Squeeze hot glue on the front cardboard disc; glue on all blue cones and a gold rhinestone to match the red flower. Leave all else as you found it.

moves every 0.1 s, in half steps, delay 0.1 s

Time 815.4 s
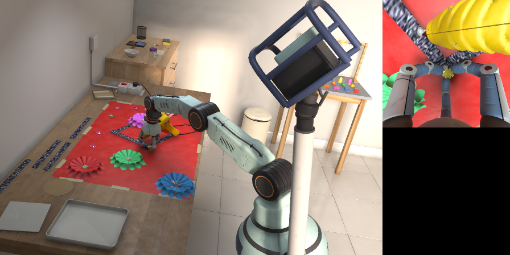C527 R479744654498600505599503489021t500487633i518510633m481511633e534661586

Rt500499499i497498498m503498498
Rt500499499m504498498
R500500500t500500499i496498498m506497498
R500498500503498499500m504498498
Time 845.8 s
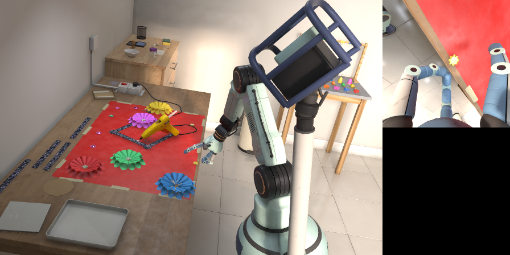C527 R544741630462593504463481591054t500493633i579546643m494504633e568612576

hold
Rt500503502i496497502m502498500
Ri497498501
Rt500503502i494496503m502498500
Rt500503502i494496503m502498500
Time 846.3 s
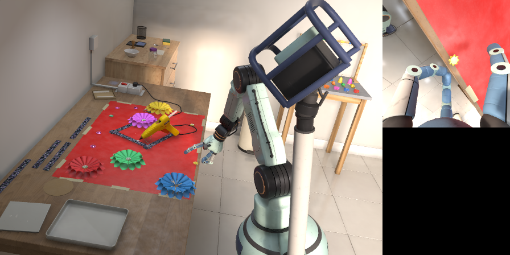C527 R544741630462593504463481591052t500494636i576544644m494505635e568612576

Ri494496503m502497500
Rt500503502i494496503m502497500
Rt500502502i494497503m502497501
Ri494497502
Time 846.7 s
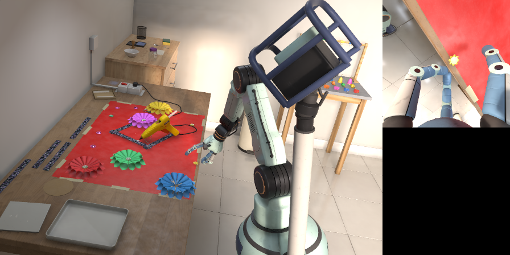C527 R544741630462593504463481591046t500495639i569540647m493506637e568612576

Rt500502501i494497502m502497500
Rt500502501i494496502m502497500
Rt500502502i494496502m502497500
Rt500501502i494496502m502497501
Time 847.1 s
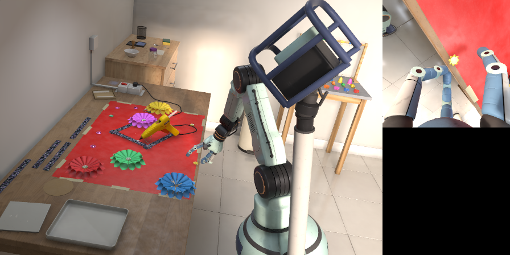C527 R544741630462593504463481591041t500496642i563536650m493506640e568612576

Rt500500501i495497501
Rt500498502i496498501m502497500
R500500500501500498500t500498502m502497500
R500502500i497499500
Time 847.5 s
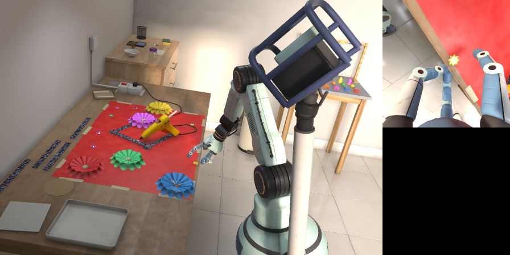C527 R544741630463593504463481591038t500494644i557533651m493506643e568612576

R498502499499500497500t500498502i498499500
R498502499m502498500
R500502500i498499500m502498500
R500502500501500498500m502498500
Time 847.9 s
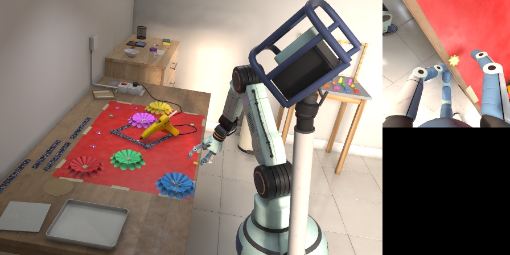C527 R544741630464593503463482591037t500492647i555532651m493504643e568612576

R500502500m502498500
R500502500499500497500i498499500
R500502500499500497500
R499502502501500498500m501499501
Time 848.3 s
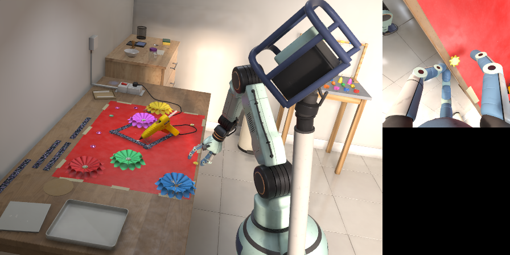C527 R544742630466594503462483591035t500491647i553531651m494504644e567613576

R499502502501500498500i498499500
R500502500499500497500m500500501
R500502500500500496500m499500501
hold
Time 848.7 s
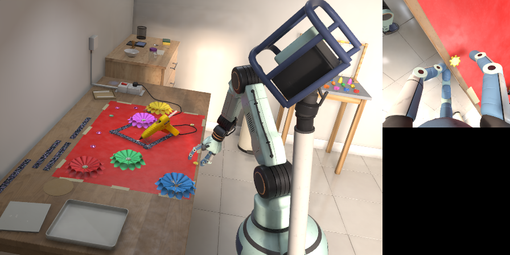C527 R544742630467594503462484591034t500491647i551530651m494504645e567613576

R498502499i499499499
R498502499499500497500
R500502500i499499500
R500502500501500498500i498499500
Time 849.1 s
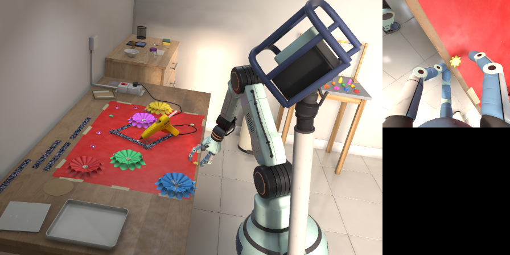C527 R544743630469595503462485591033t500491647i550529650m493504646e566613576

R500502500501500498500i497499500
R500502500499500497500i498499500
Ri498499499
hold
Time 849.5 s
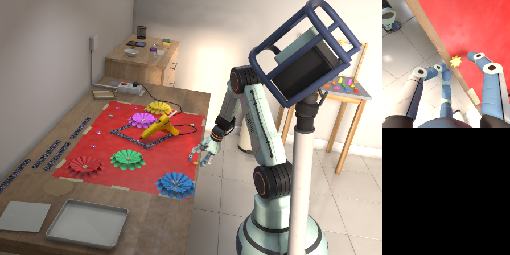C527 R544743630471596503461486591032t500491647i548528651m493504646e566613576

Ri498499499
Ri498499499
R498500499i497498499
R496496499500500494500
R494494500501502487500i497498499
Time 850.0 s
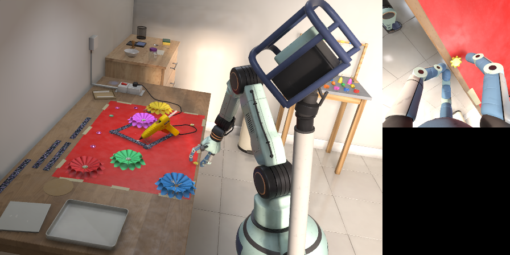C527 R544743630473596503461486591029t500491647i544525649m493504646e565613575

R491494501499502487500i497498499
R491496501499500487500
R493498501500500489500i497498499
R494500500499500491500
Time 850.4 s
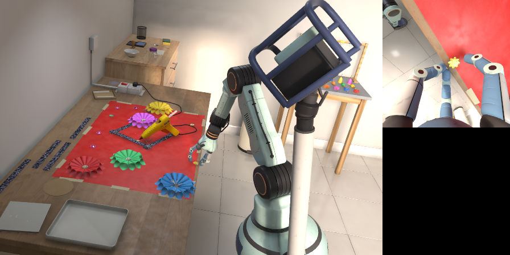C527 R542742630482598502461490592026t500491647i541524648m493504646e562613574

R497500501499500491500i497499499
R497500501499500493500t500502499i498499499
R498502499500500496500i498499499
hold
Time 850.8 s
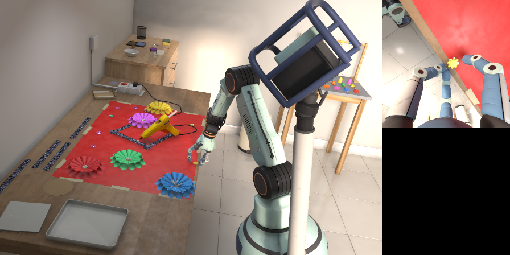C527 R542742630487599502460493592024t500491647i538522647m494504646e561613573

R498500499501500498500m499500501
Rt500502499
Rm500499501
R500502500t500503498
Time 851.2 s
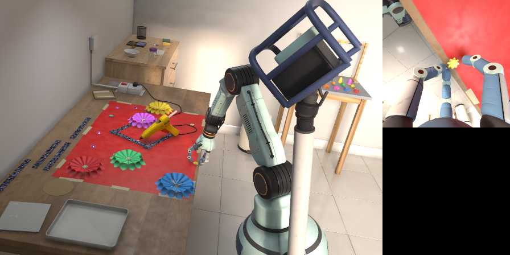C527 R542742630488599502460493592023t500491647i537522646m494504647e561613573

hold
R502502501497500497500m499499500
R504504500497498497500t500501499m498499500
R506508500t500500501m497499500
R504506500499500502500m495499501
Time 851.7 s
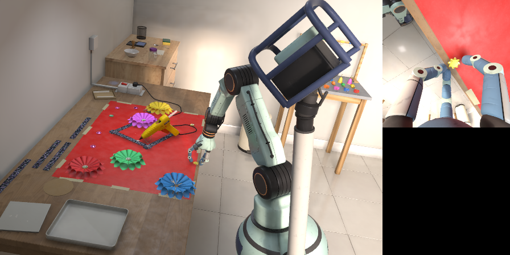C527 R543742630489599501459495591023t500492646i537522646m495504645e561614574

R503504499m493498502
Rm494498502
Rm498499501
R500500500m502501500
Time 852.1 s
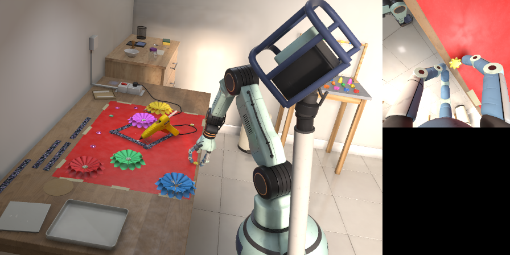C527 R543743630489599501460495591026t500492647i537522646m489503647e561614574

R501502498501500503500t500500499m503501499
R505506498502500512500
R510508497502500518500
R513506499502500516500m502500500
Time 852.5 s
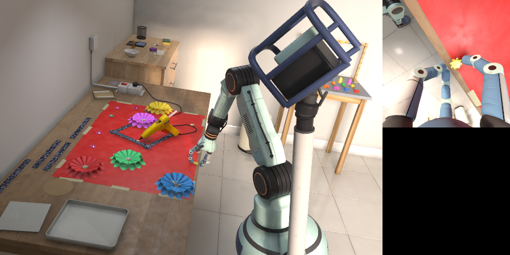C527 R544744630481598502460491591025t500492646i538522646m492504646e563614575

R511504500502500512500
R509502499
R507500499
R504500500
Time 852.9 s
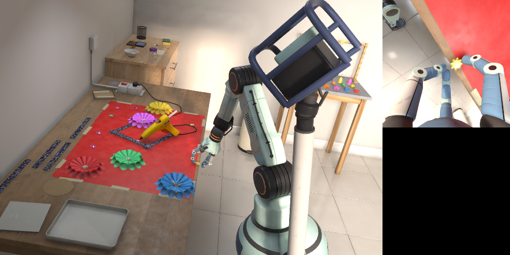C527 R546744630476597503461488591024t500491646i538522646m492504647e565613576

R504500500
hold
hold
hold
R496502500500500506500
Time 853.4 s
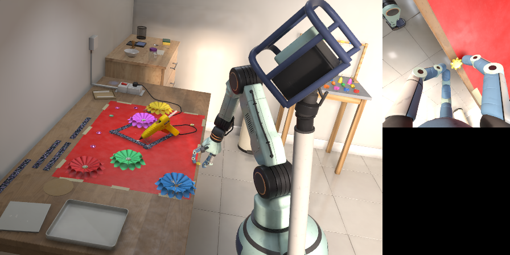C527 R546744630476597503461488591024t500491646i538522646m492504647e565613576

R491502501500500511500
R491504501500500515500
R491502501502500516500
R493500501
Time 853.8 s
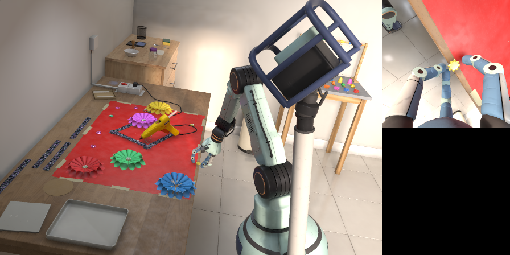C527 R544745630468595503462484591024t500491646i538522646m492504647e566614577

hold
hold
R500498500
hold
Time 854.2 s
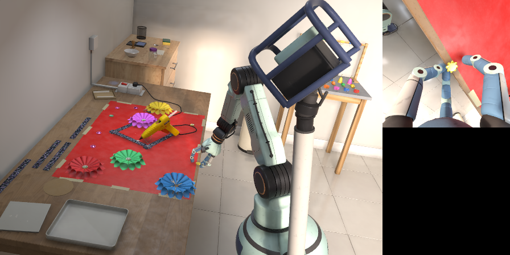C527 R544744630466594504463483591024t500491646i538522646m492504647e566614577

hold
hold
Ri497498501
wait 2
Ri496498500
Ri496497500
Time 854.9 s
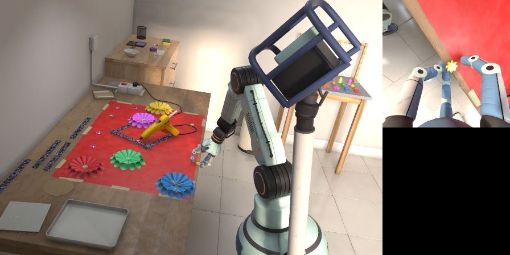C527 R544744630466594504463483591022t500491646i535520647m492504647e566614577

Ri496497500
Ri496497500
Ri496498500
Ri495498499
